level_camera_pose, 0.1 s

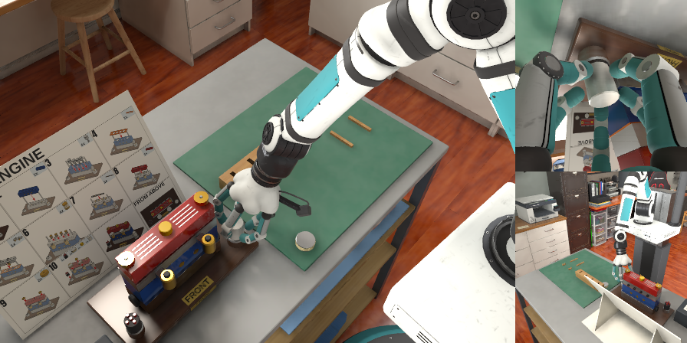R -33 876 562, -36 92 -12, -88 -38 -28, 41, tips 0 -28 146, 27 -8 147, 17 23 146, -17 23 147, -27 -9 146. Base. Camera 951, 1 78 63, 100 -1 0
R492719391464592488412462472041t500500500i500500500m500500500r500500500l500500500 B500500500

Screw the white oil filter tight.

R492720391455588484416452473041
